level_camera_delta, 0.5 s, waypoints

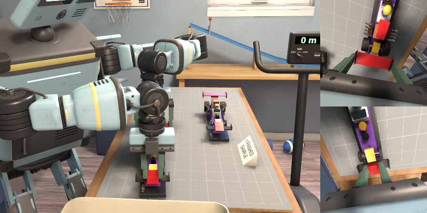R -26 460 763, -1 100 0, 100 1 1, 29. L -26 426 1015, 0 100 0, -100 0 0, 99. Base. Camera 528, 0 34 94, 100 1 0

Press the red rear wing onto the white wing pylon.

R500498500500500500471 L500498500500500500490 B500500500
